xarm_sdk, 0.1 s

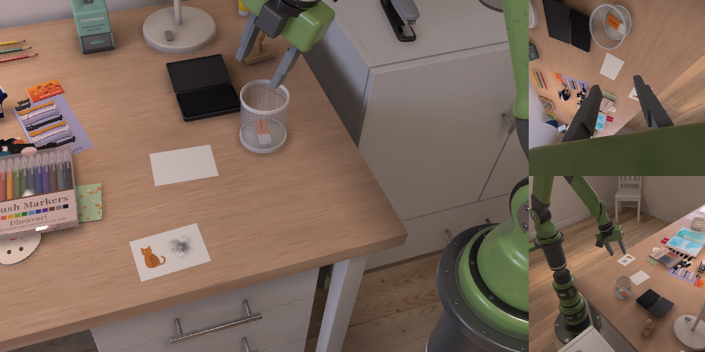R 407 166 212, 17 26 -95, -78 -55 -29, 53. Camera -241 394 759, 62 -23 -75, -32 -95 3
arm.set_servo_cartesian([406.6, 166.1, 211.8, -163.2, 6.1, -53.0])
arm.set_gripper_position(430)

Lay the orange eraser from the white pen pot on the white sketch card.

arm.set_servo_cartesian([425.3, 156.6, 200.0, -165.5, 3.0, -43.6])
arm.set_gripper_position(254)
